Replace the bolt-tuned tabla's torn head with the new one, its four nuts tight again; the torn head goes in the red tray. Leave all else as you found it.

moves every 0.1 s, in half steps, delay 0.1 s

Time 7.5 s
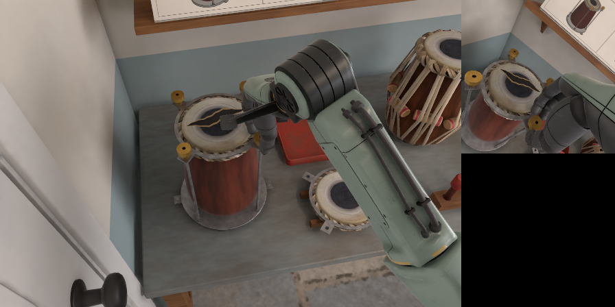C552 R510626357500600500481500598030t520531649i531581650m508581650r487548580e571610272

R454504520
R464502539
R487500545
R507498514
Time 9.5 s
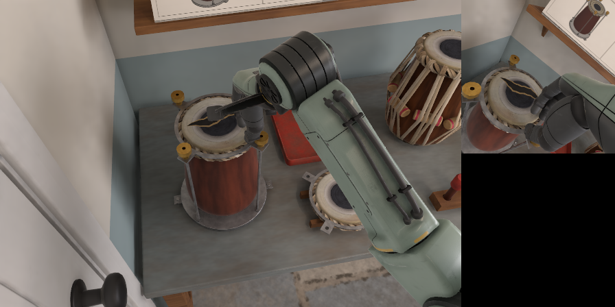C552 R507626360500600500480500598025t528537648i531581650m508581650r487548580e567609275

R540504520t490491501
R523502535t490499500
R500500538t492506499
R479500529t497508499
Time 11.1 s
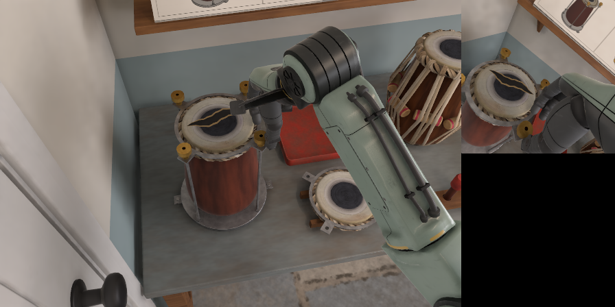C552 R513626364500600500480500598043t519519650i531581650m508581650r487548580e570610275

R464500517t500513498
R460498496t505511499
R465500476t507505500
R482502462t508499501
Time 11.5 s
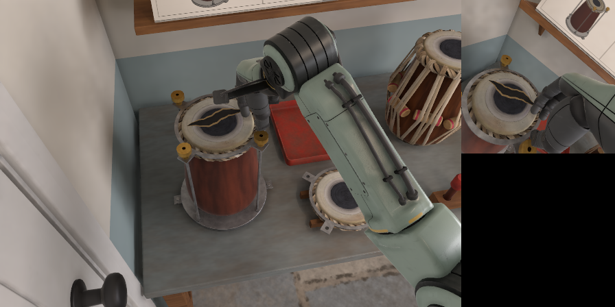C552 R507626367500600500480500598024t513538647i531581650m508581650r487548580e566608279

R503502458t507494502
R529504465t504489502
R546504472t499486503
R535502477t493485503
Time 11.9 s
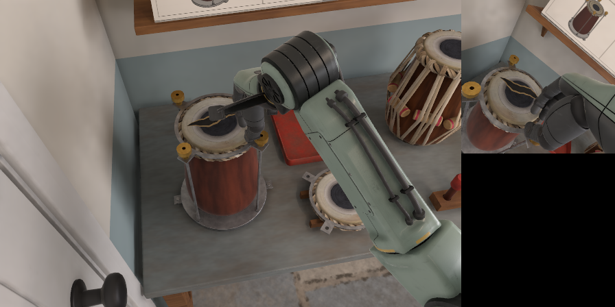C552 R507626360499600500480500598022t530540647i531581650m508581650r487548580e568609275

R516500483t488488502
Rt492496500
R496500497t497502500
Rt499505499
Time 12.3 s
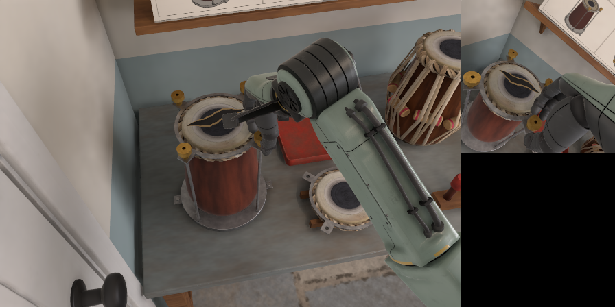C552 R511626357500600500481500598035t520526649i531581650m508581650r487548580e571610272

hold
hold
hold
R515502517
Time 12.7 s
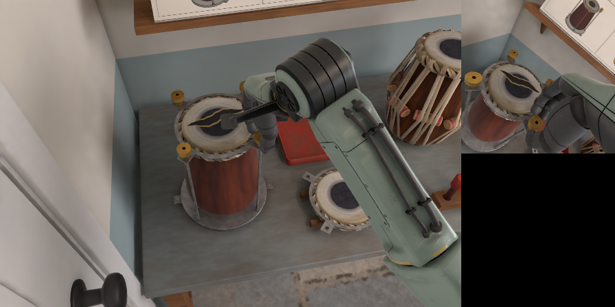C552 R510626357500600500480500598031t519531648i531581650m508581650r487548580e571610272

R527504535
R516502544
R494500544t501502500
R475500534
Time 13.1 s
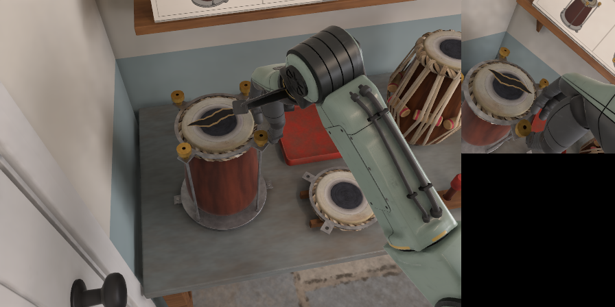C552 R514626364500600500480500598033t517529649i531581650m508581650r487548580e570610274

R462498518t504503500
R461500495t504502500
R466500477t507500501
R482500465t506496502
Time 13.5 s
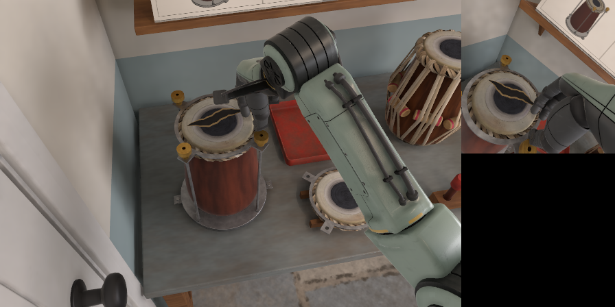C552 R507626367500600500480500598024t517537647i531581650m508581650r487548580e566608279

R498502458t504493502
R520504465t501490502
R536504479t497489502
R543502500t494490501
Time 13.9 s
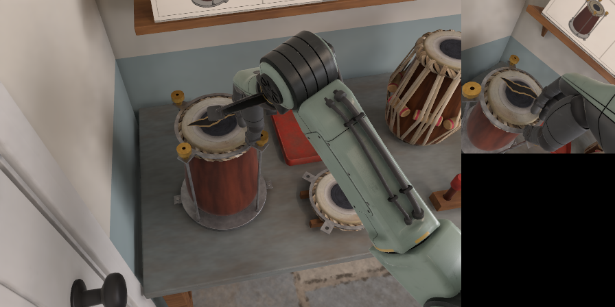C552 R507626360500600500480500598028t528534649i531581650m508581650r487548580e567609275

R539502518t490495500
R522502534t489502499
R502500539t492508498
R480500531t497510498
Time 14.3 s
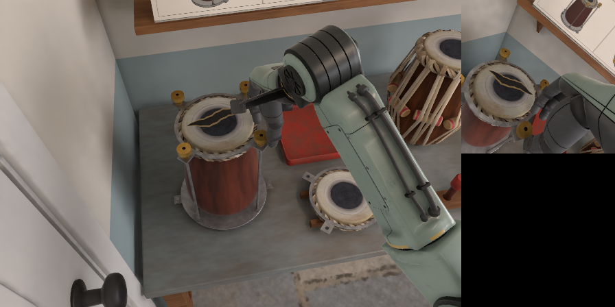C552 R513626365500600500480500598040t517522650i531581650m508581650r487548580e570610275

R465500516t501509499
R461498495t505507500
R467500476t506503500
R481500463t508499501
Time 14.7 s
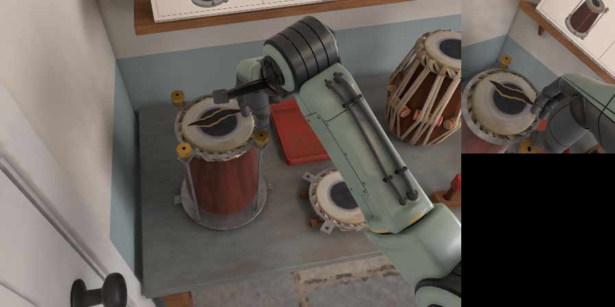C552 R507626367500600500480500598024t513537647i531581650m508581650r487548580e566608279

R500502457t507494502
R528504463t504489503
R545504470t500484504
R534502478t495486503
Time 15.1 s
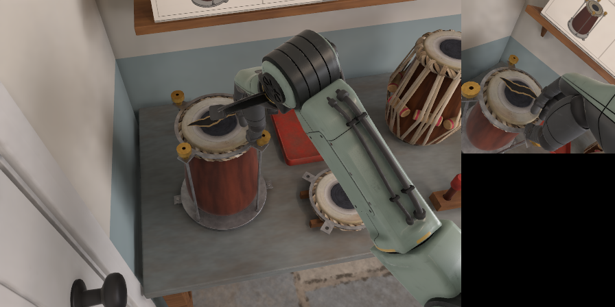C552 R508625360499600500480499598022t529539647i531581650m508581650r487548580e568609275

R514500484t490490501
R500500491t495498500
R495500496t497503499
Rt499505499
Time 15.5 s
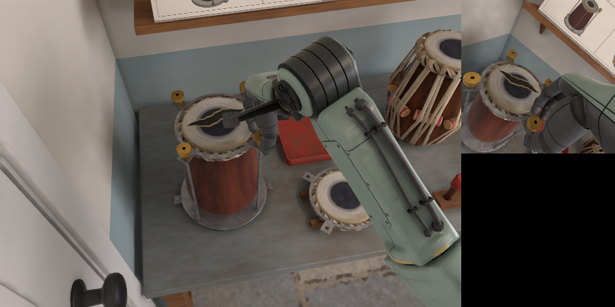C552 R511625357500600500480500598035t520527650i531581650m508581650r487548580e571610272

hold
hold
hold
Rt500502500i500498500m500498500
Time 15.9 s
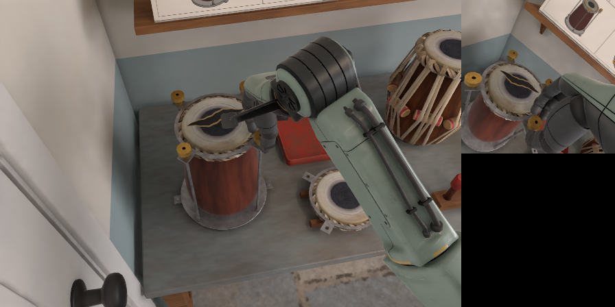C552 R511625357500600500480500598031t519531649i531581650m508581650r487548580e570610272

Rt500505500i500494500m500495500
hold
Rt500505500i500494500m500495500
Rt500499500i500494500m500495500
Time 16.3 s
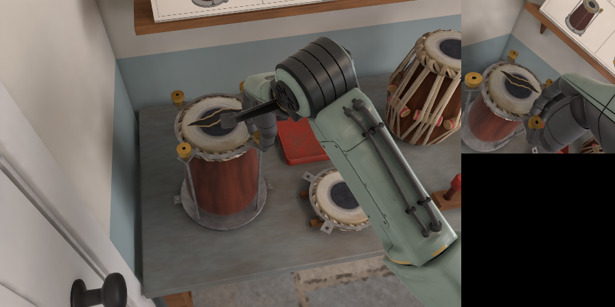C552 R510625357500600500480500598022t519535649i531575650m508576650r487548580e570610272

Rt500499500i499499500m500495500
Rt500504499i499497499m500499499
Rt501513497i499495498m500497498r500500498
Rt502517496i499493498m500496498r500500496
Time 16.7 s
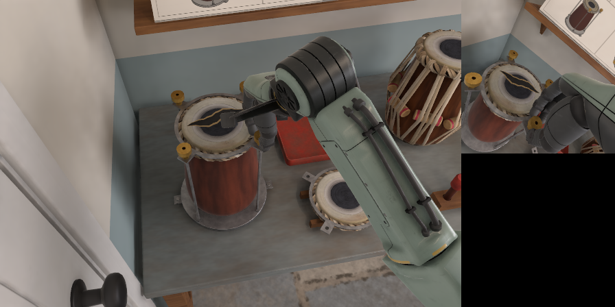C552 R510625357500600500480500598020t519534649i531573650m508573650r487548580e570610272

Rt502515496i499493498m500495498
R500500500500496500500i498492498m500494498r500500496
R500500500500470500500r500500497
R501500502500442500500r500500497
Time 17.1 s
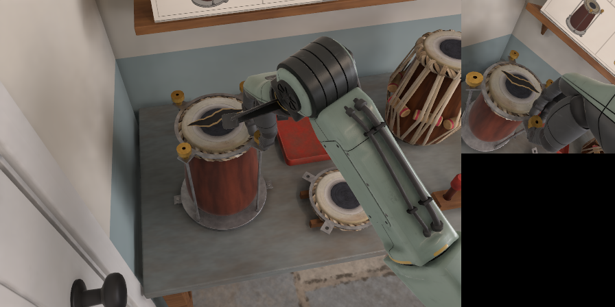C552 R510625357500600500476500597018t519537648i531574651m508574650r487548575e571610272

R501500502500430500500t502514496i499491497r500501497
R501500502500428500500t502516496i499490497m500493497r500501497
R501498502500432500500t502518495i498489496m499492496r500501497
R500494500499458503500t502519494m499491496r500501497
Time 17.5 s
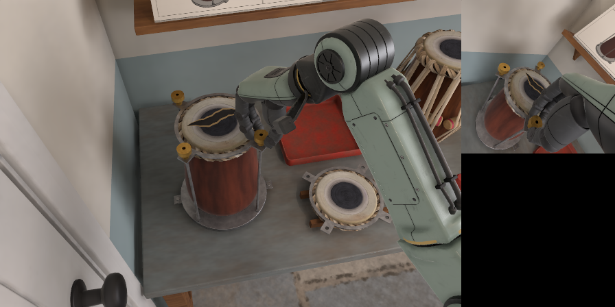C552 R510625357501600500435500576018t519537648i531573650m508574650r487549571e573610274

R500488500499486503500
R500482500500498500500m500492497r500501498
R503476501
R506466503500502500500
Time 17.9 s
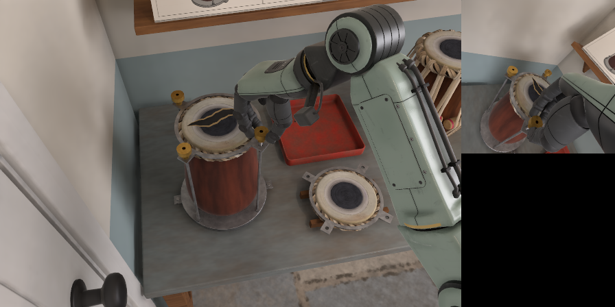C552 R510622357500600500422500562017t519537648i531573650m508573650r487551568e572610277

R518466509500506500500
R546488519500514500500
R568518523498524501500
R559558510498532501500
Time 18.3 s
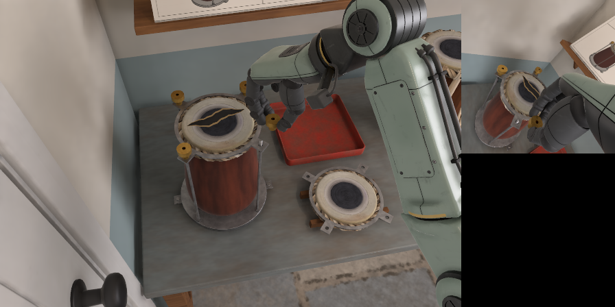C552 R517618360500600500427500568017t519537648i531573650m508573650r487551568e572609279

R539592493499538498500
R521610480501538497500
R509612475502538499500
R506614472502536499500
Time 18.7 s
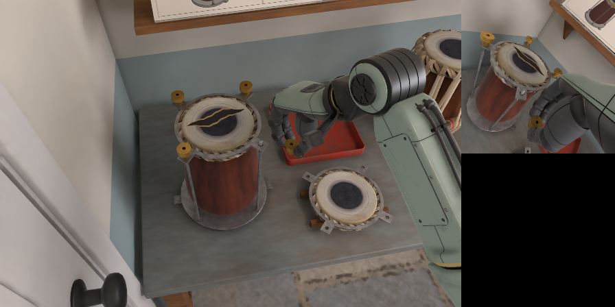C552 R526638358500600499449501586017t518537648i531573650m508573650r487551568e579611265

R506614472502532499500
R505614470502532499500
R503614471503532501500t504518494r500501500
R501610472503530501500
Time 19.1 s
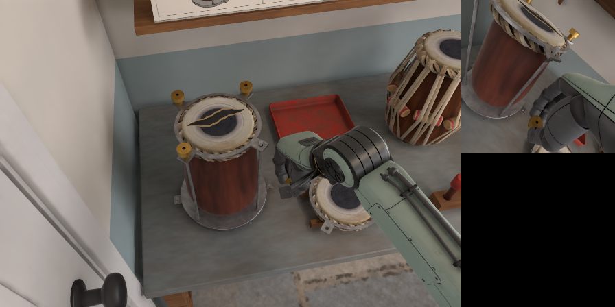C552 R527663353500600499473501596017t518537648i531573650m508573650r487551568e585612254

R503604476502528499500
R501586484502518499500
R500566491
R501546497
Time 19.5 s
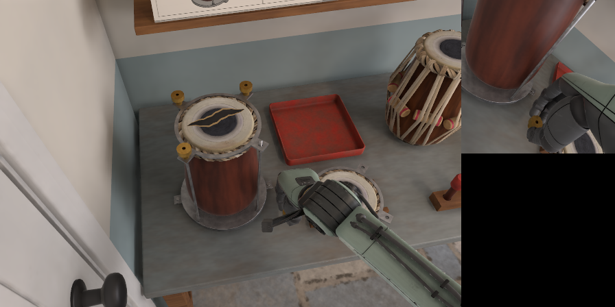C552 R527684348500600500489500599017t520537648i531573650m508573650r486552568e587611252

R500532500
R500522500
R499516498
R502508499
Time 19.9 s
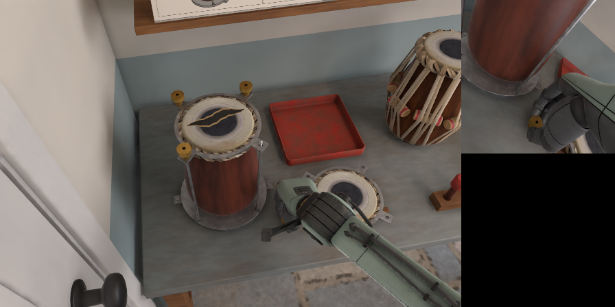C552 R527691348500600500489500599017t520537648i531573650m508573650r486552568e586611253

hold
hold
R500502500
Rt501514497i499492498m500494498
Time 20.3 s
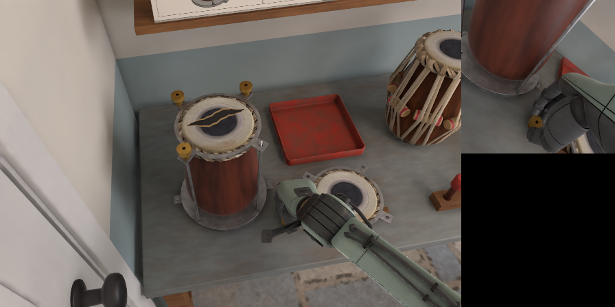C552 R527692348500600500489500599017t520537648i531573650m508573649r486552568e586611253

Rt500505499i500497499m500498499
Rt500499500i500501500m500501500
hold
Ri499501500m500501500
Rt501500500i500501500m500501500
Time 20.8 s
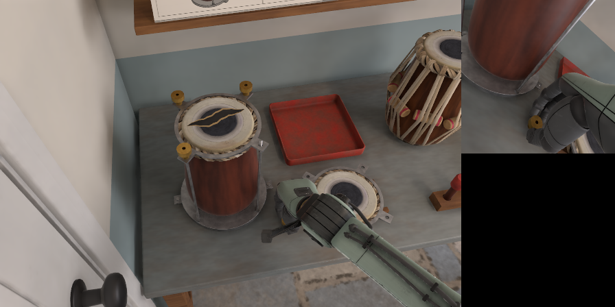C552 R527692348500600500489500599021t519535648i531575650m508574650r486552567e586611253

Rt500498500i500503500m500503500
Rt500495500i500507500m500507500r500499503
Rt500495500m500506500r500499506
Rt500498500i500503500r500499506
R500496500t500501500r500499507
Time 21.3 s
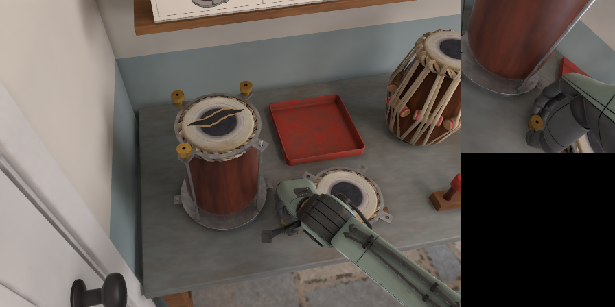C552 R527692348500600500489500599031t519531649i531581650m508580650r487551570e586611253

R500482500r500499506
R500462500r500498505
R501442502500496500500
R503426505500492500500
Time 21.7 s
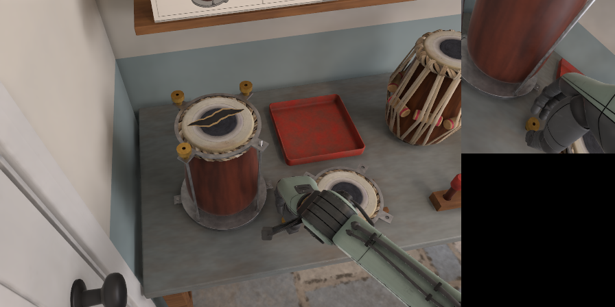C552 R527688348500600500489500599031t519531649i531581650m508581650r487549579e587611252

R507414510500480500500
R509408513498468501500
R511398517497464499500
R512390519499462498500
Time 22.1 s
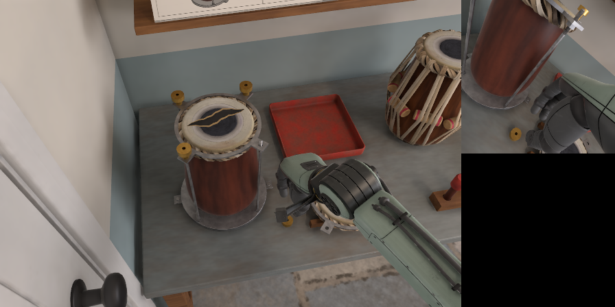C552 R529669350500600500474500597031t519531649i531581650m508581650r487548580e588611250

R511386521500460500500
R509386522500460500500
R500386525497458499500
R488390529497454499500
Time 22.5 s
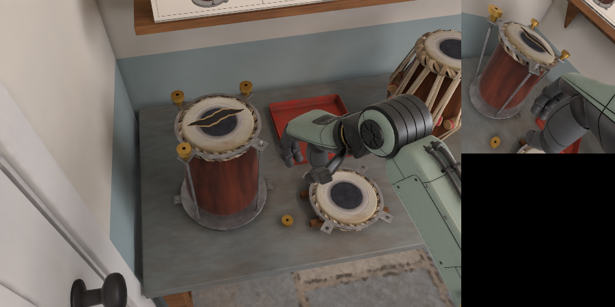C552 R531644354500600501447499585031t519531649i531581650m508581650r487548580e584612255

R466404538497450499500
R442422544497448499500
R421442548498448501500
R404464550498452501500
